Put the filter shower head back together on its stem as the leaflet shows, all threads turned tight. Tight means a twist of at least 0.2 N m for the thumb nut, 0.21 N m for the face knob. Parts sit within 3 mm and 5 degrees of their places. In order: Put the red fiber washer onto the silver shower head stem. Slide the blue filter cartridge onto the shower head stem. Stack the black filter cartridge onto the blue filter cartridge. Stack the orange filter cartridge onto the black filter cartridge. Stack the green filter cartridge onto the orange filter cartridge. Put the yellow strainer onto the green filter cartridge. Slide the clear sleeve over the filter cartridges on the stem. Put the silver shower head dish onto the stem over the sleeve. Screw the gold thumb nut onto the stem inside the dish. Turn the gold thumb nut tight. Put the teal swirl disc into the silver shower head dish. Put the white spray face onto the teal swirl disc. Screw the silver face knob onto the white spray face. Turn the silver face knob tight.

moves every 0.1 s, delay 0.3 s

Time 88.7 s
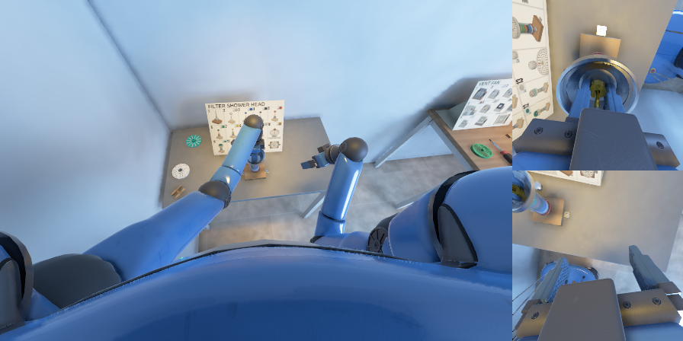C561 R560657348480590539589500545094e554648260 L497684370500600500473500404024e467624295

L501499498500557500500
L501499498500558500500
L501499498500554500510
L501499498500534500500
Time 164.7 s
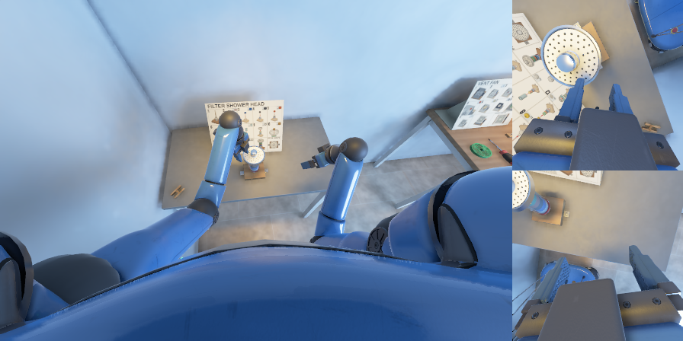C561 R560657348480590539589500545094e554648261 L481668359514599507457512411041e454637281

L474501484500469493500
L475501484500470492500
L475501484501470492500
L474502484501469493500
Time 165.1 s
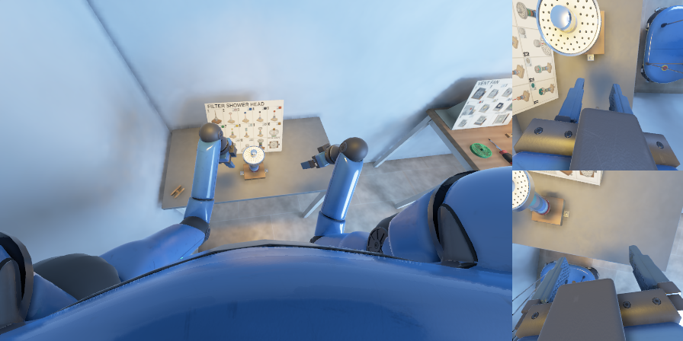C561 R560657348480590539589500545094e554648261 L468668351520596518510516402041e448644268

L474501484501469493500
L473501484501470493500
L473501484500470493500
L473501484500470493500
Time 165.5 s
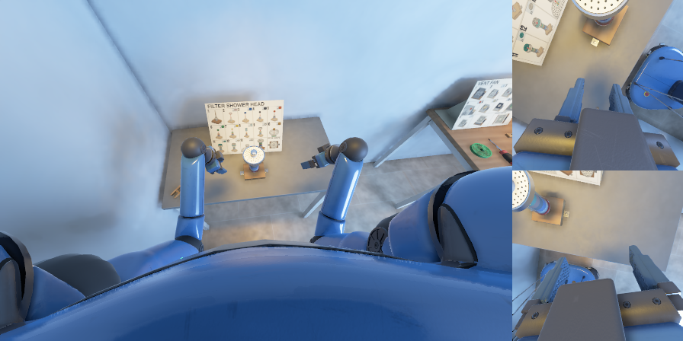C561 R560657348480590539589500545094e554648261 L458669345521594528550514415041e444647254

L473502484501470493500
L474502484501471493500
L479501487501476494500
L485500491500483496500
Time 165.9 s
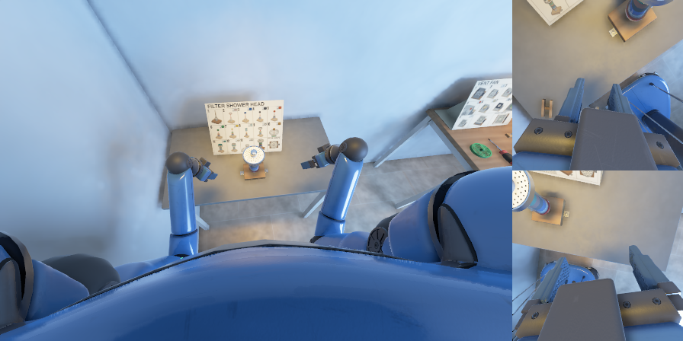C561 R560657348480590539589500545094e554648261 L444669337515591539587506452041e443649242

L492500495500491498500
hold
hold
hold
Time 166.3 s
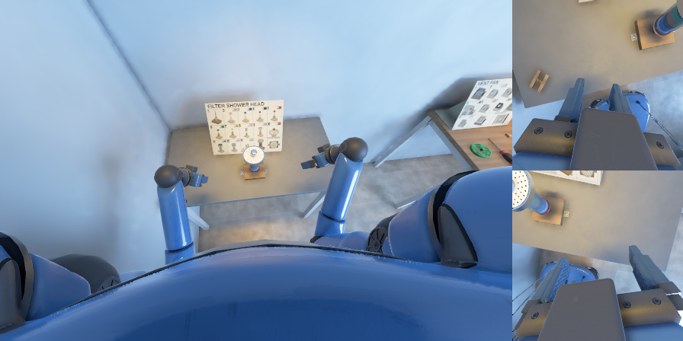C561 R560657348480590539589500545094e554648261 L438669333510590543597500476041e444649236

L500500500
hold
hold
hold
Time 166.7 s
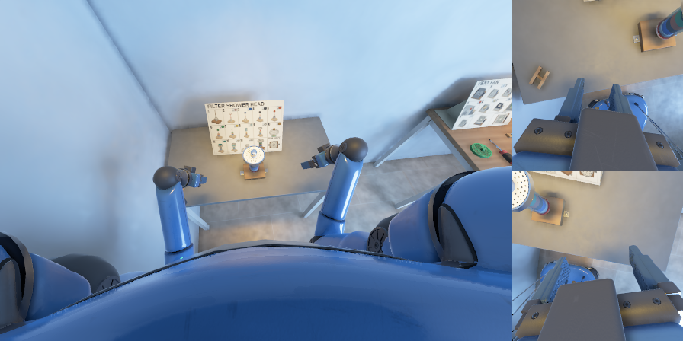C561 R560657348480590539589500545094e554648260 L437670333510590543597500477041e444649235

hold
hold
hold
hold
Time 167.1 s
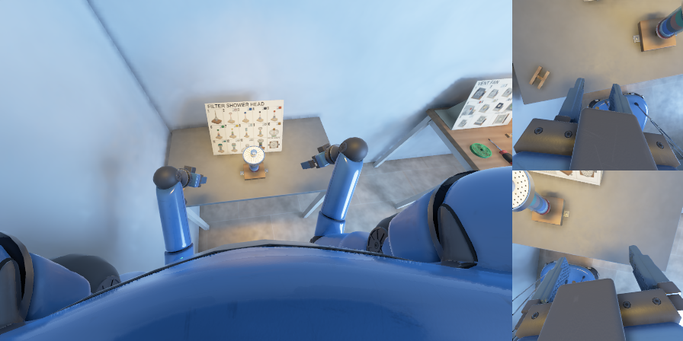C561 R560657348480590539589500545094e554648261 L437670333510590543597500477041e444649236

hold
hold
hold
hold
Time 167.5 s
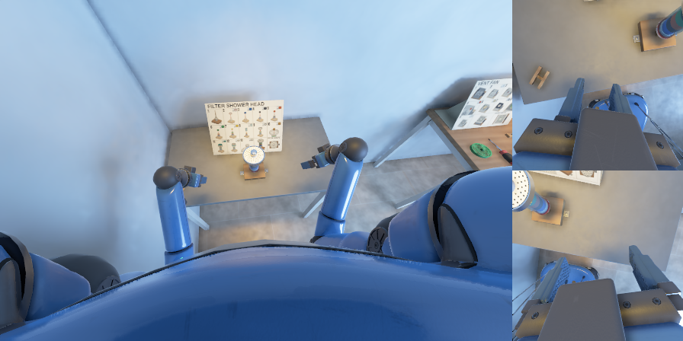C561 R560657348480590539589500545094e554648261 L437670333510590543597500477041e444649236

done
